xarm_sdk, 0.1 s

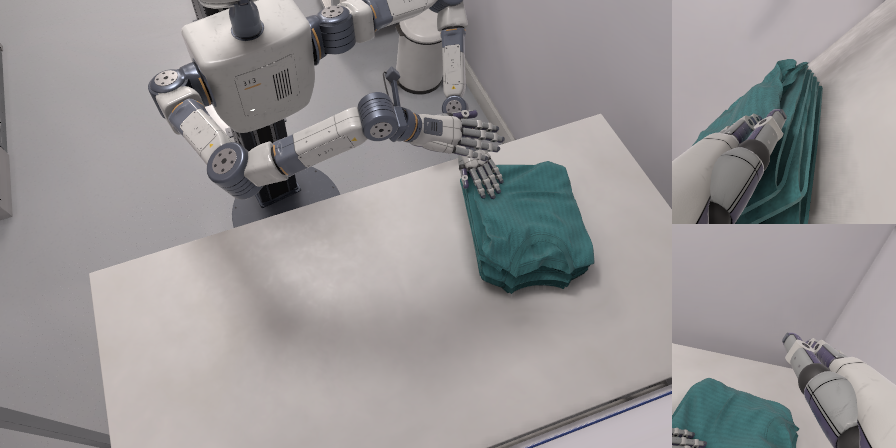R 543 263 384, -2 39 -92, 55 77 31, 30, tips 55 104 74, 27 144 97, 5 154 102, -18 145 97, -40 123 85. L 493 433 9, 43 -5 -90, -89 13 -43, 31, tips 56 -104 75, 27 -144 96, 4 -156 99, -18 -148 95, -40 -123 84. Base. Camera 1057 -245 1333, -43 18 -89, 46 89 -4
right.set_servo_cartesian([543.4, 262.5, 383.5, 161.4, -13.5, 148.8])
right.set_gripper_position(262)
right.move_thumb(55.4, 104.1, 74.0)
right.move_index(26.9, 143.5, 96.6)
right.move_middle(4.6, 153.7, 101.6)
right.move_ring(-17.6, 145.3, 97.4)
right.move_little(-40.2, 122.8, 85.3)
left.set_servo_cartesian([493.4, 432.6, 9.4, -154.4, 0.5, -98.0])
left.set_gripper_position(278)
left.move_thumb(55.8, -103.6, 74.6)
left.move_index(26.8, -144.3, 95.7)
left.move_middle(4.1, -155.7, 99.2)
left.move_ring(-17.9, -147.5, 94.6)
left.move_little(-39.9, -123.2, 84.4)
base.move(0.0, 0.0, 0.0)

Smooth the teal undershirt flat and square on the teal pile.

right.set_servo_cartesian([544.9, 262.8, 382.7, 161.4, -13.5, 148.8])
right.set_gripper_position(257)
right.move_thumb(55.7, 103.7, 74.2)
right.move_index(26.4, 142.8, 97.3)
right.move_middle(4.8, 153.2, 102.2)
right.move_ring(-17.5, 145.3, 97.5)
right.move_little(-40.2, 122.8, 85.2)
left.set_servo_cartesian([492.7, 431.6, -3.7, -156.0, 0.2, -98.5])
left.set_gripper_position(151)
left.move_thumb(55.6, -103.5, 74.5)
left.move_index(26.8, -143.7, 96.5)
left.move_middle(5.6, -150.2, 105.5)
left.move_ring(-16.9, -146.3, 95.9)
left.move_little(-39.9, -122.8, 84.8)
